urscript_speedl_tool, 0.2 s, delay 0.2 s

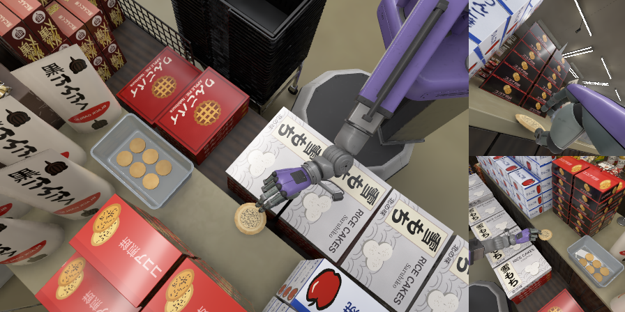R 87 926 154, -68 59 -44, -58 -80 -17, 32, tips 15 24 122, 24 71 123, 7 71 123, -8 31 78, -18 32 71. Camera 960, 0 95 30, 100 0 0

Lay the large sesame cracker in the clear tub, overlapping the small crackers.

speedl(in_tool([0.004, -0.029, 0.040, -0.09, -0.04, -0.31]), a=5)
rq_move(167)
set_thumb([0.000, 0.000, 0.000])
set_index([0.000, 0.000, 0.000])
set_middle([0.000, 0.000, 0.000])
set_ring([0.000, 0.000, 0.000])
set_little([0.000, 0.000, 0.000])
